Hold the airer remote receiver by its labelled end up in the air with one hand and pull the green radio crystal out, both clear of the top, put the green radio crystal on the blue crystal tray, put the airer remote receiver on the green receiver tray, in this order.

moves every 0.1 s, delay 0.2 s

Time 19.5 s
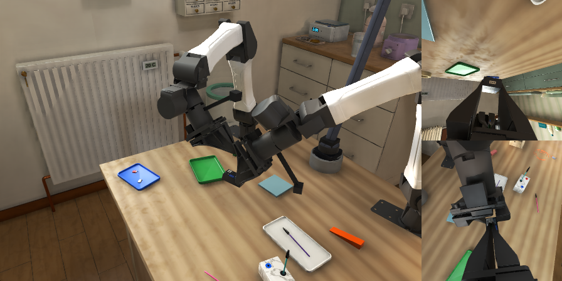C531 R513611424546578458454480413003 L515628423428564526449475418034

R460512521503501514500
R460516519503502517500
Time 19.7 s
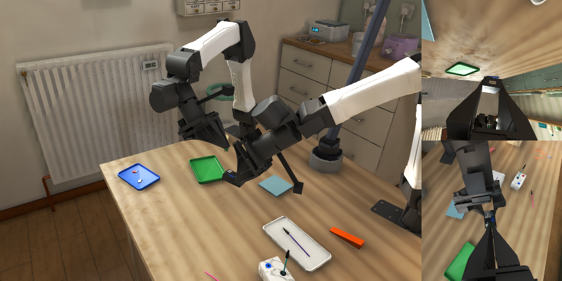C531 R507610427542580457455477414003 L515628422428564526449475418034

R458519518504502519500
R458520519505502519500 L501501497
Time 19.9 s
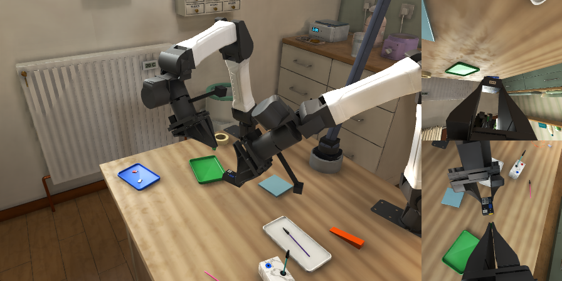C531 R499613431534584458457474413003 L515628423428564526449475418034

R457519519505502519500 L506502496499501499500
R457518519506502519500 L509503498499503499500
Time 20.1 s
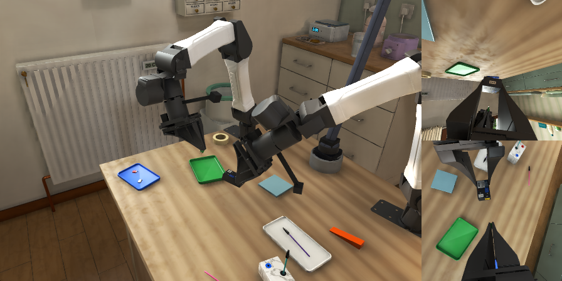C531 R489618435519590461460471413003 L515628423428564526449475418034

R457518520507502518500 L500503513500508497500
R457518521508502518500 L487503530500512495500
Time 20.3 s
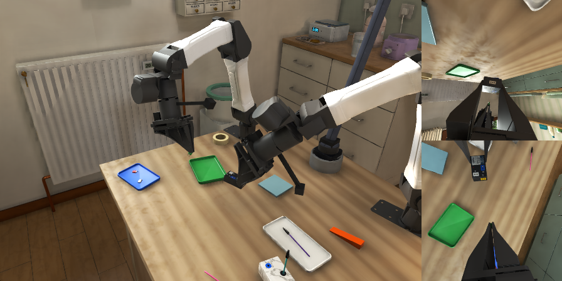C531 R483621438510593463462469413003 L517629422429565527447476419034

R458518521508503517500 L477502542500515494500
R458518520509503517500 L476503548500516493500
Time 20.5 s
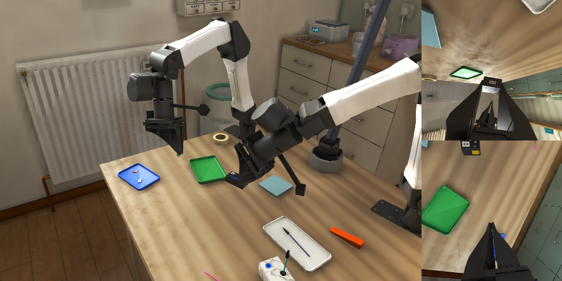C531 R474624442497595468465469412003 L516630425432567531442478422034

R457520520510504516500 L475504549501516493500
R457522520511504515500 L475505549501516492500
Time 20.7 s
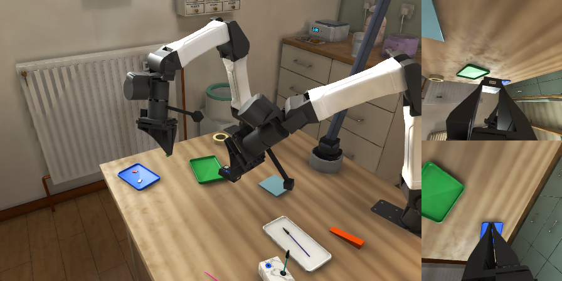C531 R466627445485595473467469411003 L511630434439569538433480428034

R461524519510504513500 L476507548501516492500
R468525516509503511500 L477508547501516492500
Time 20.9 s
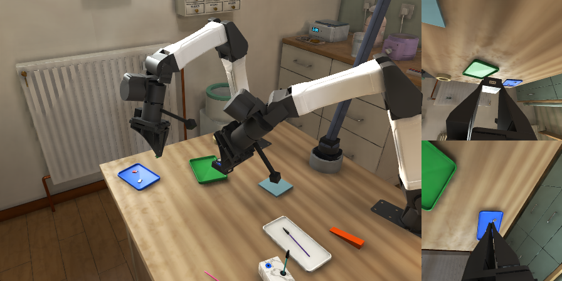C531 R457631449474594480468472410003 L506631443446572544425484435034

R481524511505502507500 L481512541501514493500
R493520505 L485515532500511494500
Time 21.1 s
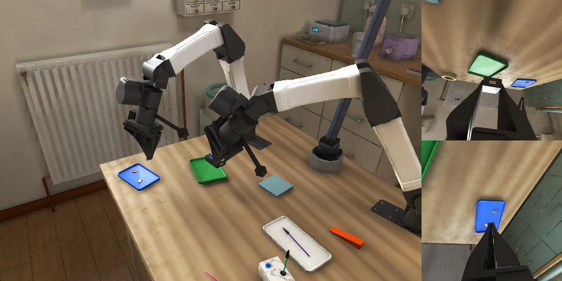C531 R448636453463592488468475409003 L499632454457574552417489446034

R499513503 L492518519
L498518509500503498500
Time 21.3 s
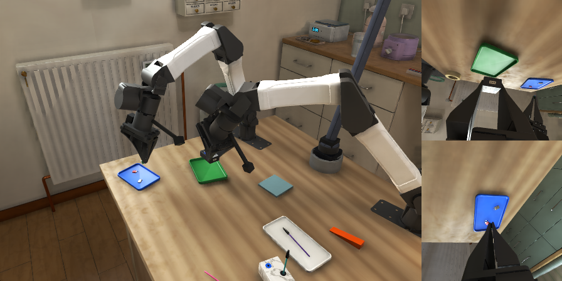C531 R447639454461591489468475409003 L497634460462575555413492451034

R499503501 L502512502
hold
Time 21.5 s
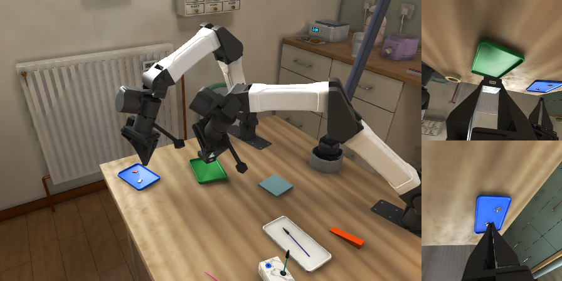C531 R447641454461591489468475409003 L495637462466576555412494454034

R500503501
hold
